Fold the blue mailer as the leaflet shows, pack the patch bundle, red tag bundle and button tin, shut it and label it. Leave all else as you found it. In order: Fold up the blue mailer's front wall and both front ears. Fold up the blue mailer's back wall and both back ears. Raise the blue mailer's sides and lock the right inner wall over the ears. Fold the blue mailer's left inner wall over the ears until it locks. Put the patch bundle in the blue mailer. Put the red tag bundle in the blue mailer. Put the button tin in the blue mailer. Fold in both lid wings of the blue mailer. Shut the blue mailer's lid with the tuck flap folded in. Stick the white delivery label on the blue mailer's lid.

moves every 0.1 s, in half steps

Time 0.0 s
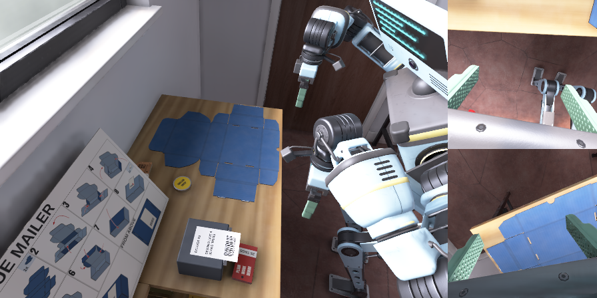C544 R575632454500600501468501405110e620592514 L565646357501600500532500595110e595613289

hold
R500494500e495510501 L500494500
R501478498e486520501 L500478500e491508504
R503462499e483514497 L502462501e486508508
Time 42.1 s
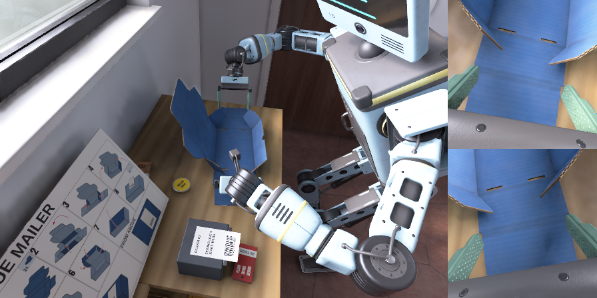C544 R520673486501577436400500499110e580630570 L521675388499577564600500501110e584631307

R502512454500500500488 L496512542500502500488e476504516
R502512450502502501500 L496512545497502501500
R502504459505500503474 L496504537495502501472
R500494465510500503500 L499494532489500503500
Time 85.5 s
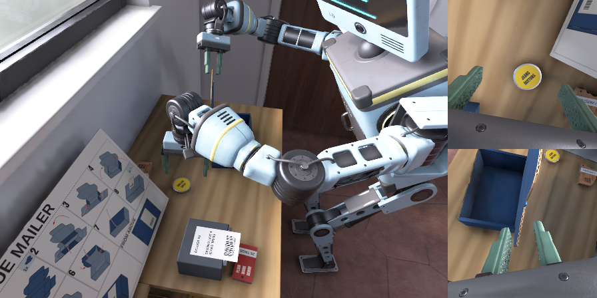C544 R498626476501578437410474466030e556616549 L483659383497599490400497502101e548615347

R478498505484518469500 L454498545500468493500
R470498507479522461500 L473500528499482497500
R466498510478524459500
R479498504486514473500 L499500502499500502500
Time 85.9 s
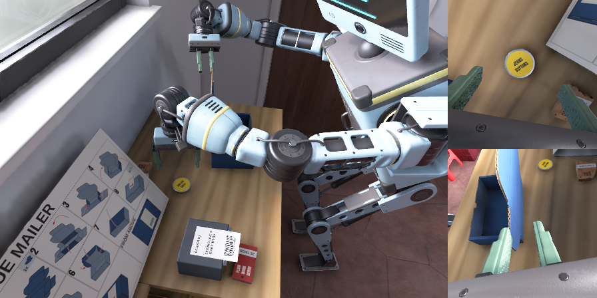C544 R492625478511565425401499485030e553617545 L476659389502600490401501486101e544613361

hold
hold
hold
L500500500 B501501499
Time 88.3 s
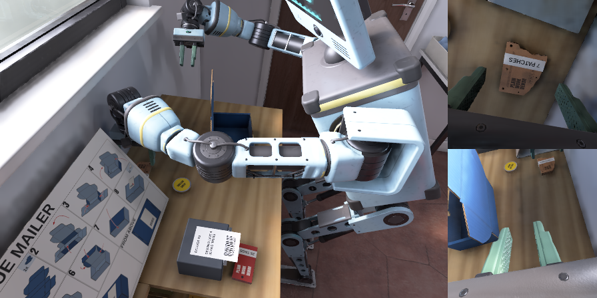C544 R474625488497564423400501504030e547618542 L441670401500599490400500506093e504618363

L495552492499500502496
L498544496
L500538500500500500496
L500536500
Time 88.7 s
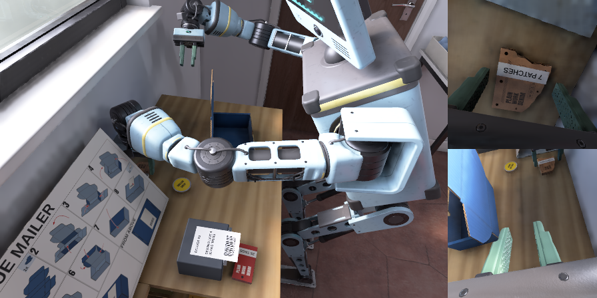C544 R474625488497564423400500504030e547618542 L440680400499599490400500506085e505623363

L500522500500500500496
hold
L500500500500500500496
hold
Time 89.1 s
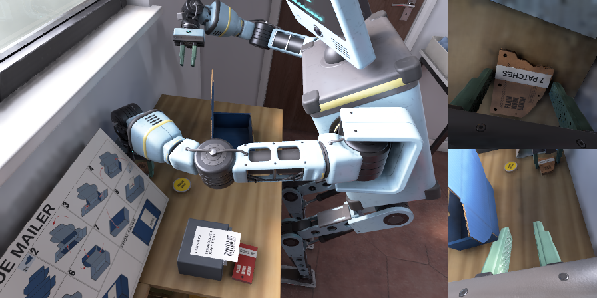C544 R474625488497564423400500504030e547618542 L440682400499599489400500506077e505625363

L500500500500500500496
hold
L500500500500500500496
hold
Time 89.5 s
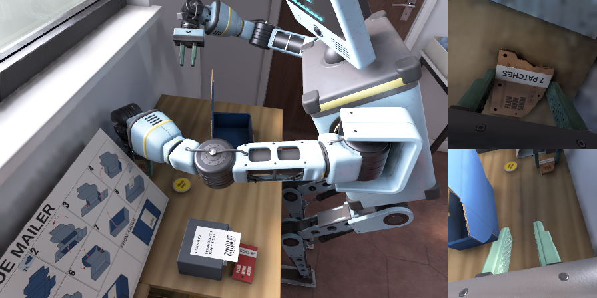C544 R474625488497564423400500504030e547618542 L440682400499599489400500506069e505625363

L500500500500500500496
hold
L500500500500500500496
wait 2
L500494500
L500468500
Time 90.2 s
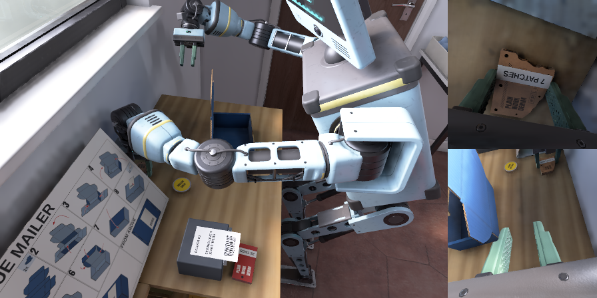C544 R474625488497564423400500504030e547618542 L440681400500599489400500506065e505625363

L502438501
L505424503e495458490
L509424505
L512426507
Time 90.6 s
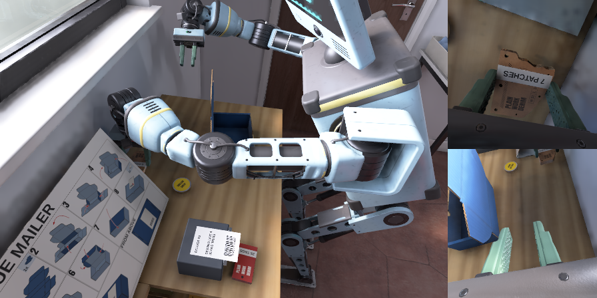C544 R474625488497564423400501504030e547618542 L441667400499599490400500506065e504617361

L515430507
L510456503
hold
hold
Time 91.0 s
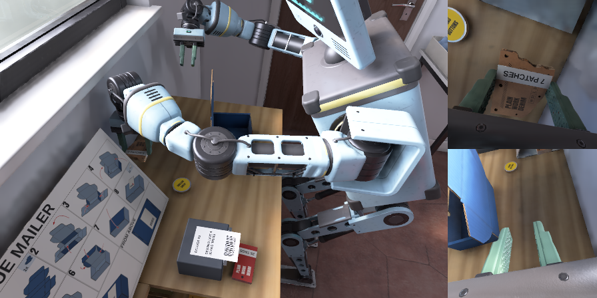C544 R474625488497564423400500504030e547618542 L443657401499599490400500506065e504613361

hold
B499500501
B491498504
B476494509
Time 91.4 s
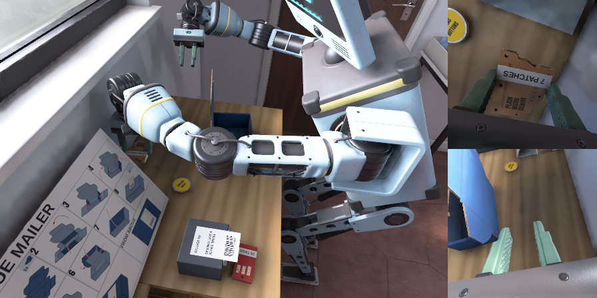C544 R474626487498564423400501504030e548618541 L444658401500599490400500505065e505613360

B461490514
B452488518
B449488519
B454489518
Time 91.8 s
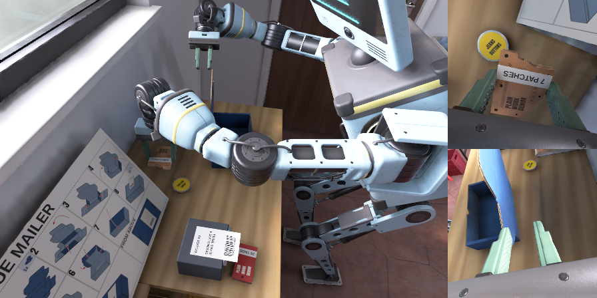C544 R492625481501564423400500498030e561618539 L465657394500599490400500500065e528613356

B465492514
B481496508
hold
hold
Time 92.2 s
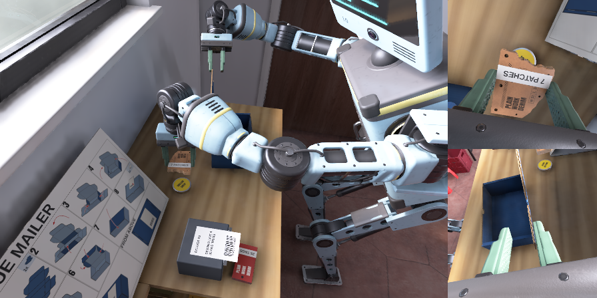C544 R501625478503564423400500496030e569618538 L477657390500599490400500497065e540613354

hold
hold
hold
hold
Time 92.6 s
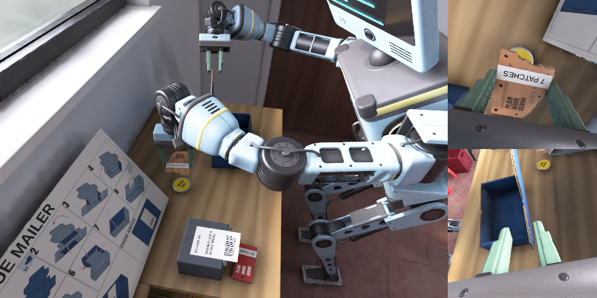C544 R500625478503564423400500496030e568618538 L476657390500599490400500498065e540613354

hold
L530498490500520500500
L559496480500538500500
L575496473503548499500
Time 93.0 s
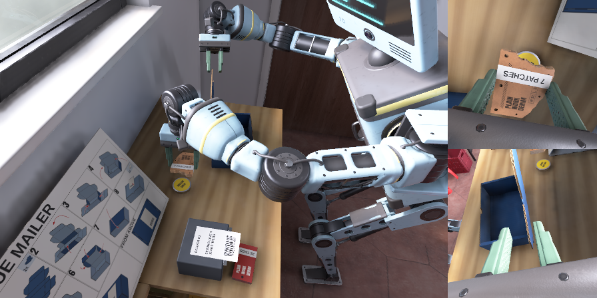C544 R500625479504564423400500496030e568618538 L482657388498599489401500512065e541615345

L586496470503556499500e531502399
L598496466501564498500e540492396
L606498464501568498500e545496403
L606498469501568498500e545498415
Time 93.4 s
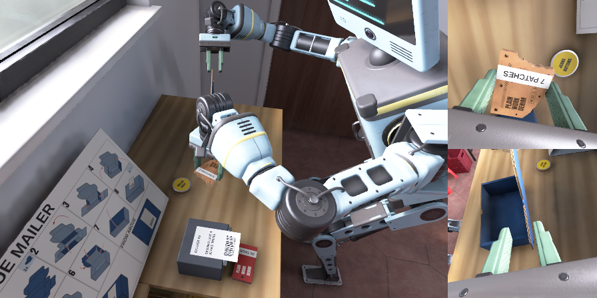C544 R500625478503564423400500496030e568617538 L502656381494600493416499554065e549615324

L600498482499568497500
L586496505499566497500
L556496555501558498500
L526500600500550500500
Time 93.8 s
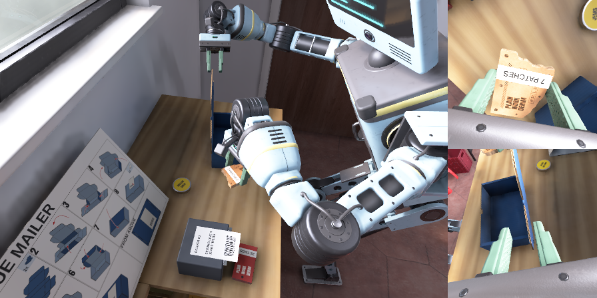C544 R500625478503564423400500496030e568618538 L519656381492600496446499584065e554616316

L506500625498542499500
L494498630499534502500e450492605
L490498632501532503500e457488612
L489500629501532503500e466490617
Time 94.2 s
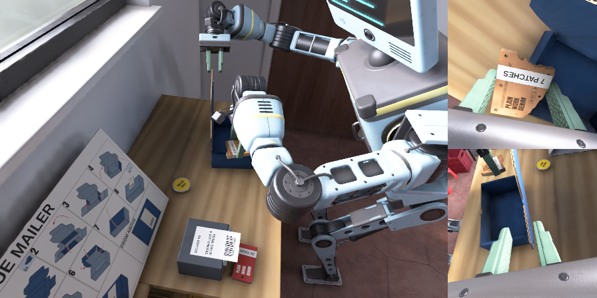C544 R500625478504564423400500496030e568618538 L519655411491600498477500597065e543615339

L488506626499530502500e476496616
L490516616501528503500e486502604
L492546582501520503500e496522568
L495578544502510501500e500538538
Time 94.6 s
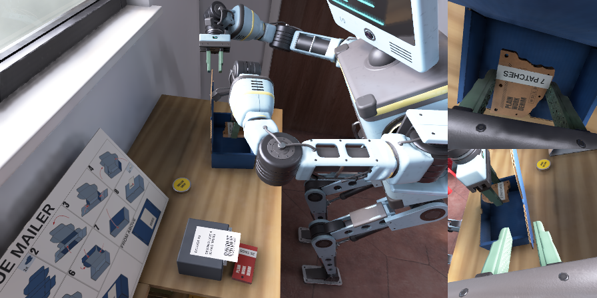C544 R500625479504564423400501496030e568618538 L518660435490599499497501600065e539616361

L496592514e504546509
L497588501e505544499
L498568499
L500546500500500500516
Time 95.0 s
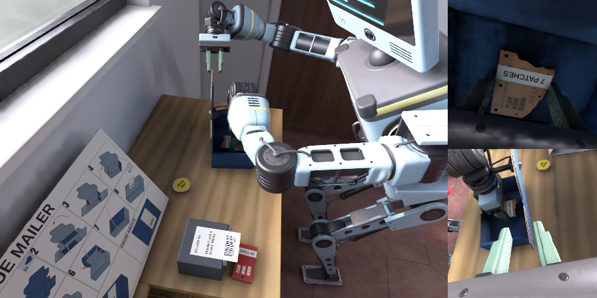C544 R500625478504564423400500496030e568618538 L517678437490599500498500600065e541625362

L500524500
hold
hold
hold
hold
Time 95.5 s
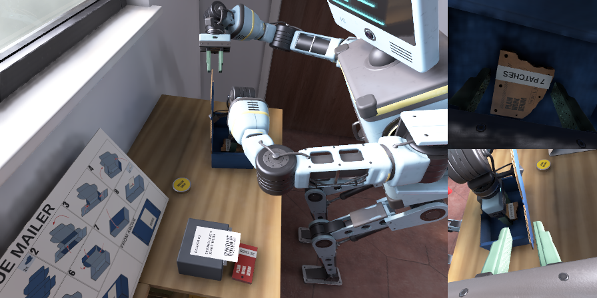C544 R500625478504564423400500496030e568618538 L517681437490599500498500600081e541627362

L501456498
L501412498
L501394494
L503404480500502500505e495446481
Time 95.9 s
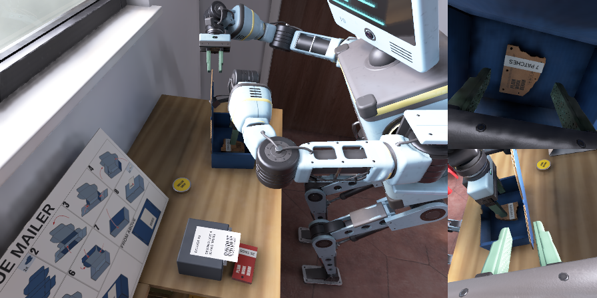C544 R500625478503564423400500496030e568618538 L517664436490599500498500600082e540620362

L504434439500506500500
L508466399500510500505
L510488380498512499500
L511498375498512499506
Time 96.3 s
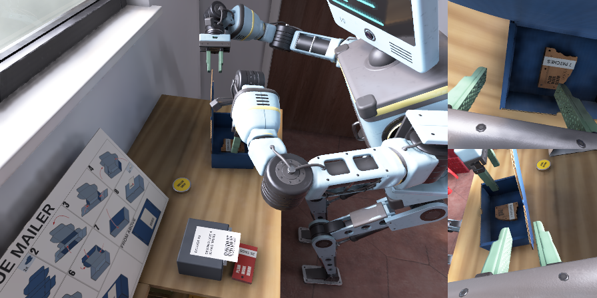C544 R500625478504564423400500496030e568618538 L519656414489599501506500600097e542615344

L511502375500512500500e540500384
L511502375500512500504e551496381
L511500375498512499500
L511502375498510499500
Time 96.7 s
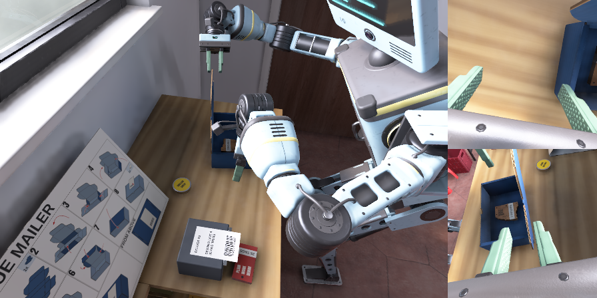C544 R500625478504564423400500496030e568618538 L521657387489599502515500599101e552616318

L511502378500508500500
L512504376498506499505
L511504375498506499500
L509506377500506500500e592488425
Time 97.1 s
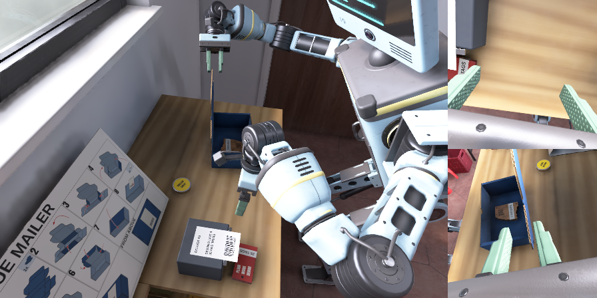C544 R500625478503564423400500496030e568618538 L524657360490599502520500598106e570616299

L509504377500504500500e593484435
L511504378498504499504
L511504375497504501500
L510504384499504502500
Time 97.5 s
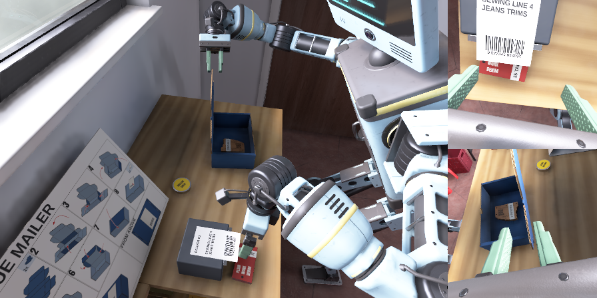C544 R500625478503564423400500496030e568618538 L526658333490599502523500597110e590613286

L506502429500504500500
L501502475
hold
L499500502
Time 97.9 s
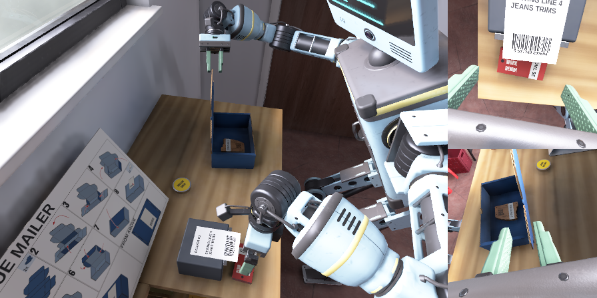C544 R500625478504564423400501496030e568618538 L526659327490599503524500597110e596612284

hold
hold
L501542503
L501582503
L501588503
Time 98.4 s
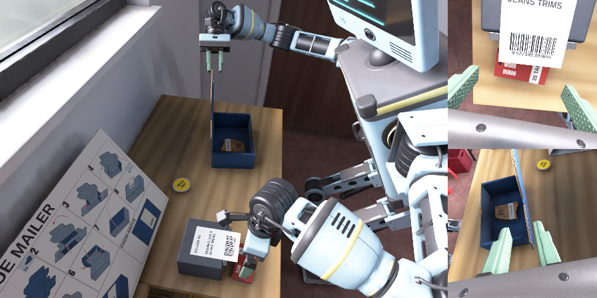C544 R500625478504564423400500496030e568618538 L527667328490599502524500597110e597614284

L499570502
L499558502
L499548502500500500496
L497530501
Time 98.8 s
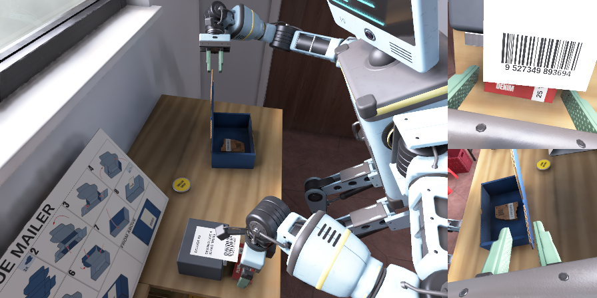C544 R500625478503564423400500496030e568618538 L527681328490599502524500597106e596617284

L498510499500500500496
L500500500
L500498500500500500496
hold
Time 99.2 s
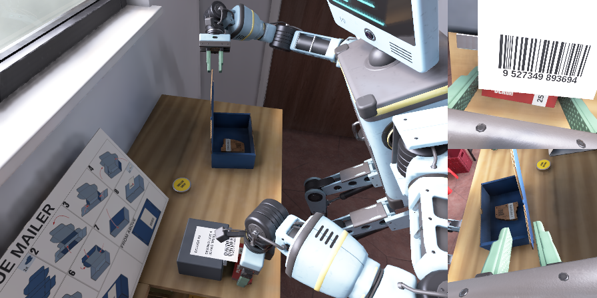C544 R500625478503564423400500496030e568618538 L527682328490599502524500597098e596617284

L500500500500500500496
hold
L500500500500500500496
hold
L503496499
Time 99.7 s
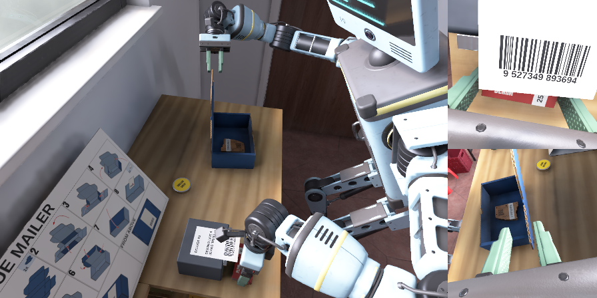C544 R500625478504564423400500496030e568618538 L527682328490599502524500597094e596617284

L518472497
L535446493
L540428499
L535420507
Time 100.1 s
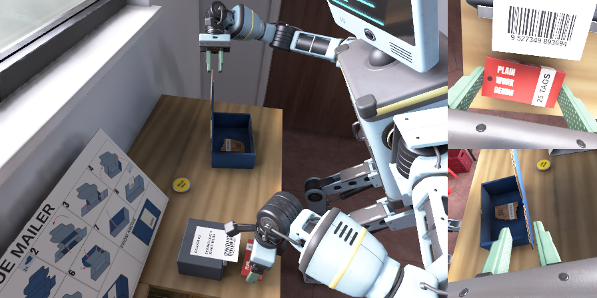C544 R500625478504564423400500496030e568618538 L532672327490599503524500597094e601614282

L525416520
L516422528
L507452523500500500500
L502484508
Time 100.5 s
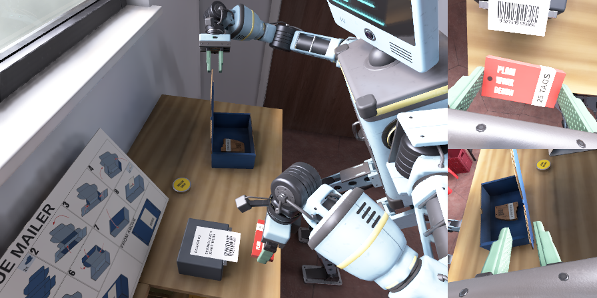C544 R500625478504564423400500496030e568618538 L536657332490599502524500597094e601612282

hold
hold
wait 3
L497500501
hold
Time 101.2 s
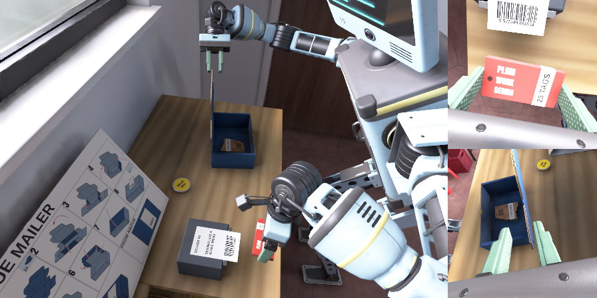C544 R500625478504564423400500496030e568618538 L536657332490599503524500597094e601612282

hold
hold
L491500553500498500500e455502512
L483498609500496500500
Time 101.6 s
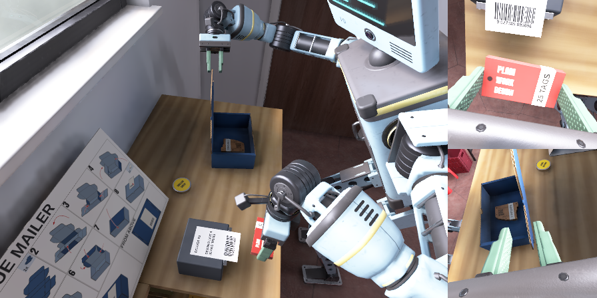C544 R500625478503564423400500496030e568618538 L535657336490599503523500597094e598612283

L478496632500496500500
L477498629500496500500
L479498627500496500500e388510572
L479496627502494501500e393504583
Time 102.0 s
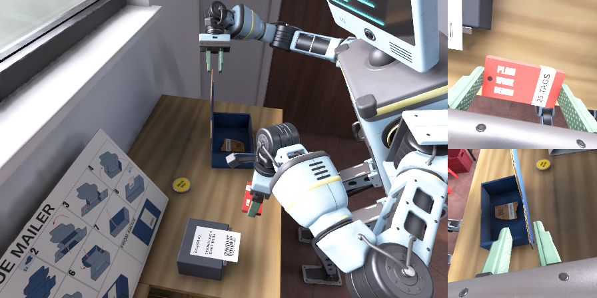C544 R500625478504564423400500496030e568618538 L530656364490599502520501598094e572615297

L479496630502494501500e401504594
L479498630501494498500e408504605
L480498628500490500500e419500610
L481500627502488501500e431500613
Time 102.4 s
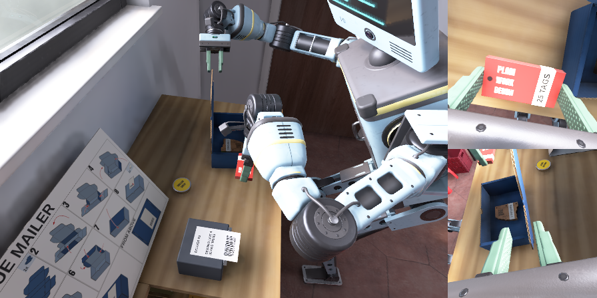C544 R500625478504564423400500496030e568618538 L526656392490600501514501599094e552616319

L482498630502488501500e442498619
L481500627502486501500e453498619
L480500628502486501500e464494621
L482506622500488500500
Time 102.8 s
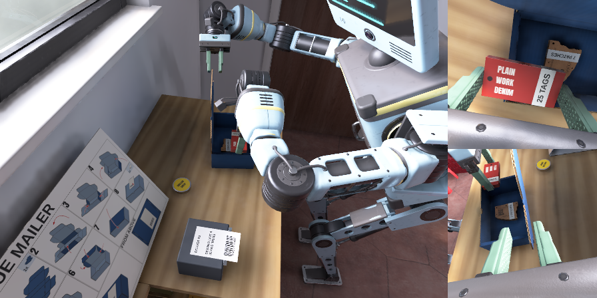C544 R500625478504564423400501496030e568618538 L522656420490599500504500600094e541615346

L485530601500490500500
L490558571502492501500
L493578535
L497584510
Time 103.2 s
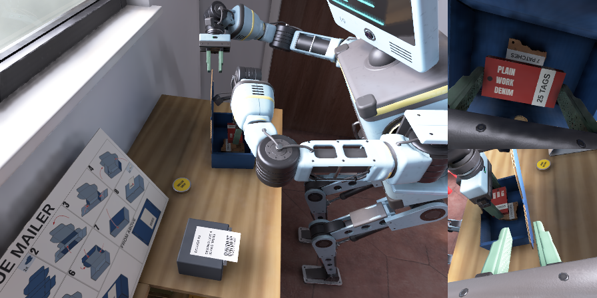C544 R500625478504564423400500496030e568618538 L519667437490599499498501600094e540620362

L498572499e504530493
L499550497500500500514e503520495
L498524499
hold
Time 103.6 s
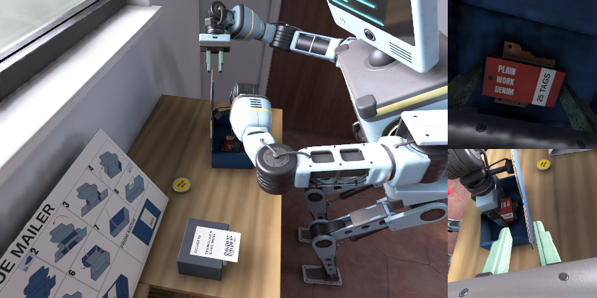C544 R500625478504564423400500496030e568618538 L519678437490599499498500600108e541625362

L500500500
hold
hold
L501458498
L500416496
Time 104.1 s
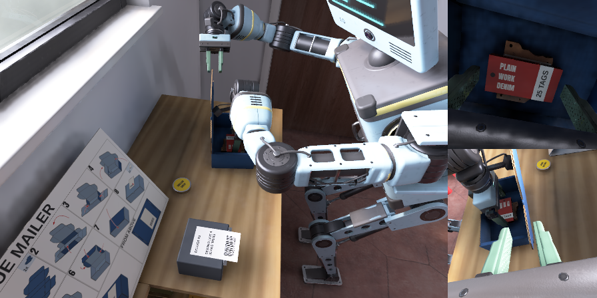C544 R500625478504564423400501496030e568618538 L519672436489599500498500600108e540624362

L502400482500502500500
L505412461501504498496e498454466
L508446425499506497500e504470432
L511480394499510495496e514492401
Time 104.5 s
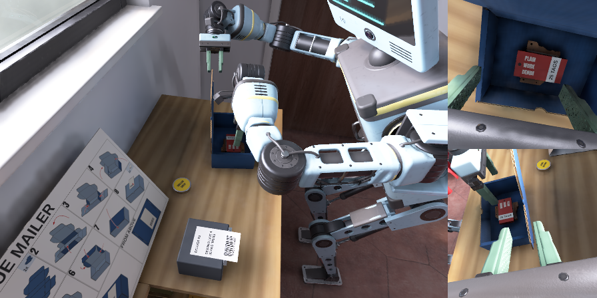C544 R500625479503564423400500496030e568618538 L521657425491600500502500600102e540615353

L513498379499512495500e524506388
L512502376499512495500e534506383
L513502379499512495500
L507500380499510495495
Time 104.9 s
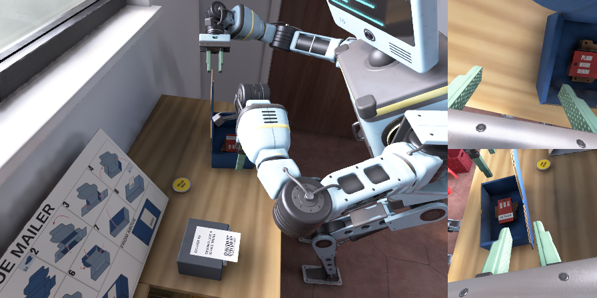C544 R500625478503564423400500496030e568618538 L523657398494600500511500599097e547616328

L486500384498510496500
L461502392498510496500
L428500414499508495500
L402500438499506497500e501492498
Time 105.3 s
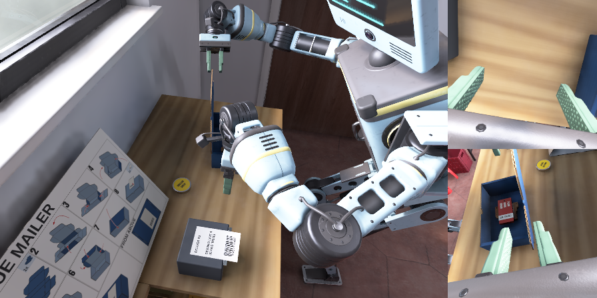C544 R500625478503564423400500496030e568618538 L512657377498600500517500598097e555616314

L388500453499506497500e484486523
L387500466498506499497
L392504504498506499500
L401508547500504500500
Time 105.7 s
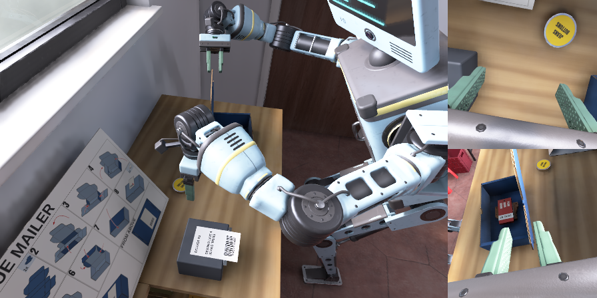C544 R500625478503564423400500496030e568618538 L489657373500600500522500598094e550614323

L420510585500504500500
L441510597497504501500
L467506569
hold
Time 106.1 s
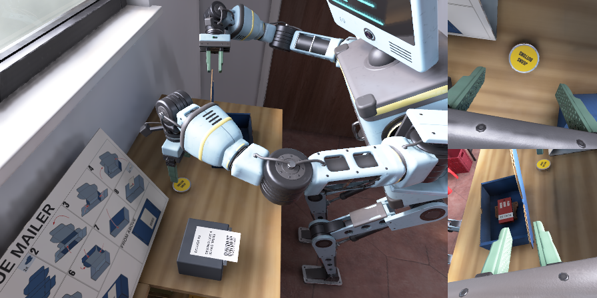C544 R500625479504564423400501496030e568618538 L478659388501600499524501597094e541614345

hold
L501500503502500501500
L500508504500500500496
L496544502500500500500
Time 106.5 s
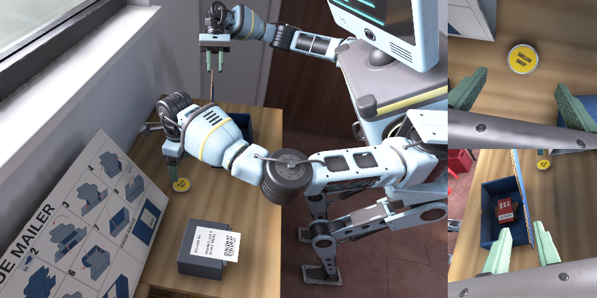C544 R500625478504564423400500496030e568618538 L478661389500600500524500597090e541614346

L496580500500500500496e502532501
L497586498
L497570501500500500496
L499556502
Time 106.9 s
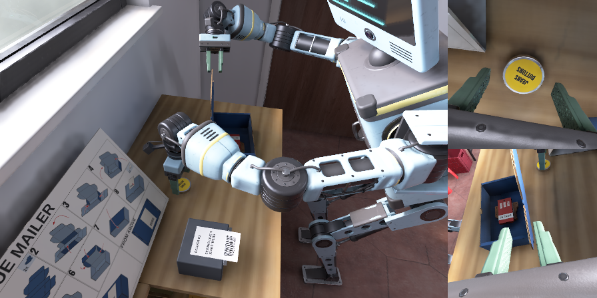C544 R500625478504564423400500496030e568618538 L478677389500600500524500597082e542621346

L500548500500500500496
L500528500
L500510500502500501496
hold
